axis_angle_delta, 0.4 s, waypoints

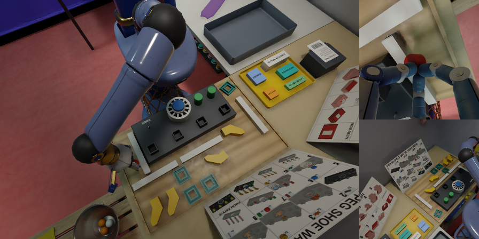R 464 -306 75, 1 8 -100, -85 -53 -5, 4, tips 0 -12 142, 7 4 141, -10 5 142. Base. Camera 670 -166 726, -37 14 -92, 48 87 -6

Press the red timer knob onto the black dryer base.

position: -4.5 5.5 4.5; rotation: 0.02 -0.02 1.00 16.1; gripper: 1.0; thumb: 0.0 -0.2 0.2; index: 0.2 0.1 0.2; middle: -0.1 0.1 0.2
base: 0.0 0.0 0.0
